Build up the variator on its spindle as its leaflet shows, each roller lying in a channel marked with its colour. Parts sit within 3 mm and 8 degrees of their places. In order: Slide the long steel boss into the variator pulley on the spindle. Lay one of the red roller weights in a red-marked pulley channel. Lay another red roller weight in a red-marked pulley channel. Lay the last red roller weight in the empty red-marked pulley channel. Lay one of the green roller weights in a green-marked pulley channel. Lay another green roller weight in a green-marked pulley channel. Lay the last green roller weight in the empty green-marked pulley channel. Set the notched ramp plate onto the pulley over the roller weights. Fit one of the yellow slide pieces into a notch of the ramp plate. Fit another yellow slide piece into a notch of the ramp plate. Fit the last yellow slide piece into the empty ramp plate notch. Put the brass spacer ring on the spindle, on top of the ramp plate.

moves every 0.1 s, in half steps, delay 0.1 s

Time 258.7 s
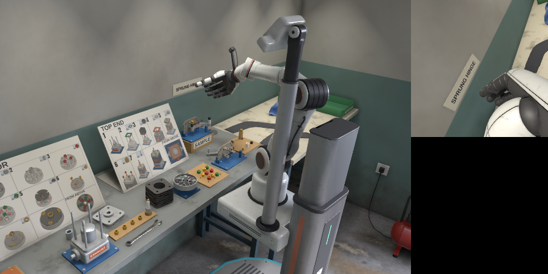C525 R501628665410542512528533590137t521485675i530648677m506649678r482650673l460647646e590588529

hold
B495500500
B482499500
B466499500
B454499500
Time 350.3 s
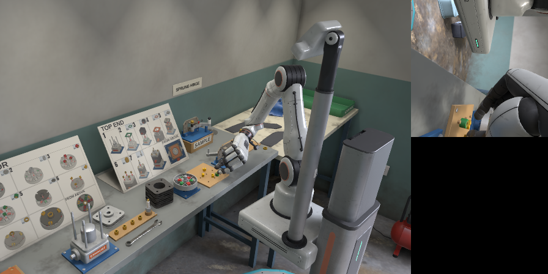C525 R526709602420556479523495403007t521545677i522589678m504557593r486557594l469556585e586591583

R500516500m501500498
R502508500
Rm501500500
hold
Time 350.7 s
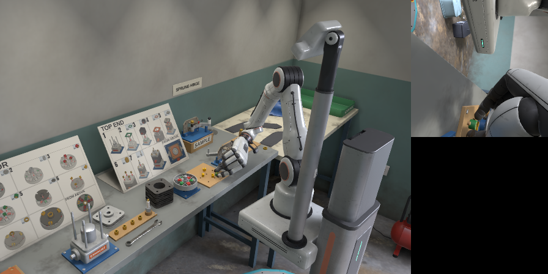C525 R526713602420557479522495403007t521545677i522589678m505557591r486557594l469556585e585593586

Rm501500500
Rt500504499i500498500m503505515
Rt500507499i500495500
Rt500506500i501495500
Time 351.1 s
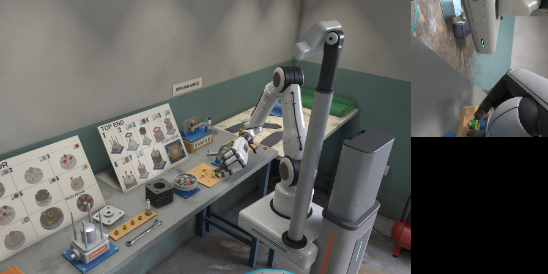C525 R526713602420557479522495403006t521547677i522588678m509559599r486557594l469556585e585593586

Ri501494500
Rt500501499i500497499r500500499
Rt501505498i501494498m500500497r500500497l501500497
R500496498t501507497i501494497m500499495r500500496l501501496
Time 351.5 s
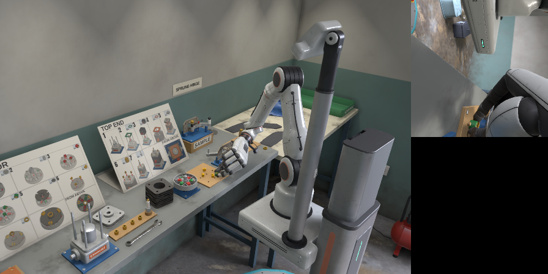C525 R526713602420557479522495403003t521549676i522584678m509562605r486557593l469556584e585593586

R498476496500498500500t501508498i501494498r500500496
R490454495500496496500m500500495r500500496l501501496
R465448485499484484500m500500495r500500496
R439456473497472472500m500500496r500501496l501501497
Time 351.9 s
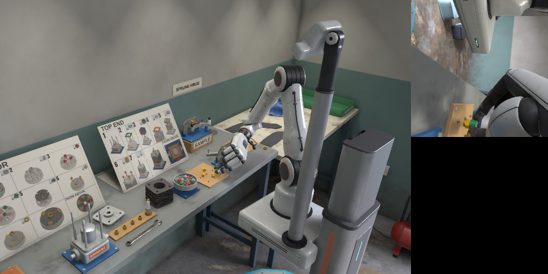C525 R524706601423559477525494403001t521550676i523584678m509562599r486557588l470557579e585591582

R423466467499468464500i501493498m500500496r500501496l500501497
R416470463503468462500m500500496r500501496l500501497
R416470459507470463500m500500496r500501496l500501497
R414470458511472463500m500500496r500501497l500501497
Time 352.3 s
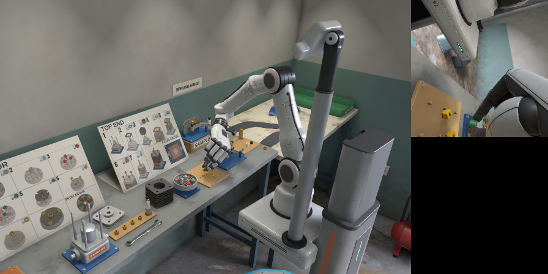C525 R509700594450578462544486411001t521550676i523584678m509562594r486558583l469559575e575591578

R416470455517476464500
R420472455521480468500m500502498r499502498l500500498
R424474455523484470500
R430482458522488474500
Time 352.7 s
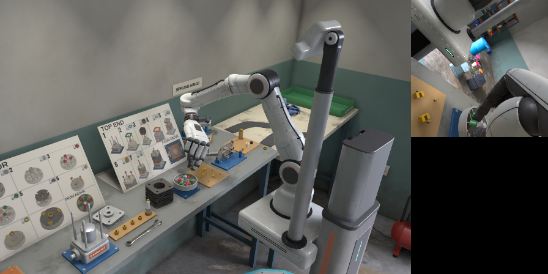C525 R493695585480593468555484418002t521550676i523584678m510563590r486560580l469559572e560595574

R451502470517494484500
R472522482511498491500
R489530493
R498526498500500502500
